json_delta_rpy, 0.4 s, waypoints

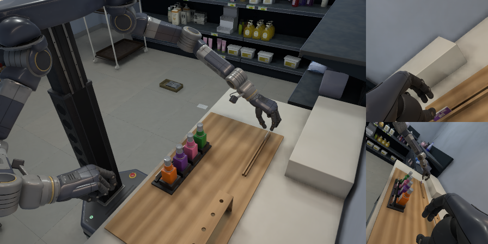R 468 -347 229, 11 32 -94, 32 88 34, 33, tips 15 23 124, 23 71 125, 6 71 126, -10 40 66, -21 39 60. L 711 305 82, 26 -1 -96, -96 1 -26, 16, tips 15 -32 125, 24 -63 126, 6 -62 125, -10 -40 66, -22 -39 59. Base. Camera 910 -578 803, -45 63 -63, 84 55 -5

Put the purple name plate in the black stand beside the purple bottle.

{"right": {"position": {"x": -0.2, "y": 0.0, "z": 0.0}, "rotation": {"roll": 0.0, "pitch": 0.1, "yaw": 0.0}, "thumb": {"thumb_x": 0.1, "thumb_y": 0.1, "thumb_z": 0.0}, "index": {"index_x": 0.0, "index_y": 0.1, "index_z": 0.0}, "middle": {"middle_x": 0.0, "middle_y": 0.1, "middle_z": 0.0}, "ring": {"ring_x": 0.0, "ring_y": 0.1, "ring_z": -0.3}, "little": {"little_x": 0.2, "little_y": 0.0, "little_z": 0.1}}, "left": {"position": {"x": -1.3, "y": 1.3, "z": -30.0}, "rotation": {"roll": 0.3, "pitch": 0.3, "yaw": 0.1}, "thumb": {"thumb_x": 0.1, "thumb_y": -0.2, "thumb_z": 0.0}, "ring": {"ring_x": 0.0, "ring_y": 0.1, "ring_z": -0.3}, "little": {"little_x": 0.4, "little_y": 0.1, "little_z": -0.6}}, "base": {"forward": -0.1, "left": 0.0, "turn_left": 0.0}}
